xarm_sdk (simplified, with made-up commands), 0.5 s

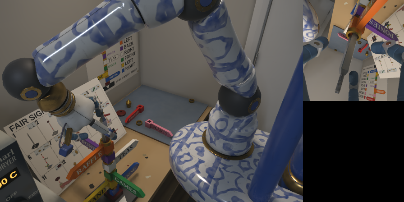R 358 261 330, 2 -55 -83, 100 -3 5, 72, tips 0 -54 147, 34 20 141, -34 20 142. Base. Camera -6 576 715, 44 -72 -54, -85 -53 1
arm.set_servo_cartesian([358.5, 260.7, 330.5, 176.4, 33.6, 86.0])
arm.set_gripper_position(433)
arm.move_thumb(0.0, -53.6, 146.7)
arm.move_index(34.2, 19.7, 141.4)
arm.move_middle(-34.1, 19.9, 141.8)
base.move(0.0, 0.0, 0.0)

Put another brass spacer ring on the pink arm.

arm.set_servo_cartesian([383.0, 256.2, 401.2, 176.6, 32.1, 88.3])
arm.set_gripper_position(310)
arm.move_thumb(0.0, -36.2, 137.4)
arm.move_index(29.1, 17.0, 134.1)
arm.move_middle(-29.0, 16.7, 134.0)
